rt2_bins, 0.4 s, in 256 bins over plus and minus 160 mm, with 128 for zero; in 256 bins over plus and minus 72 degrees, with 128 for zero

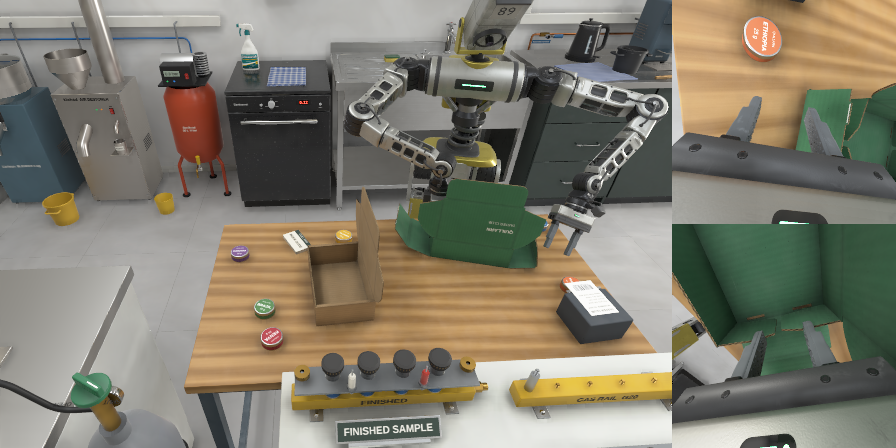R 398 -63 81, 2 0 -100, 100 1 2, 48. L 413 309 65, 55 -24 -80, 1 -96 30, 56. Base. Camera 1501 -129 883, -78 -18 -61, -23 97 1

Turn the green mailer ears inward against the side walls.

0 128 128 128 128 128 128 143 129 96 131 105 127 128 127 128 128 128
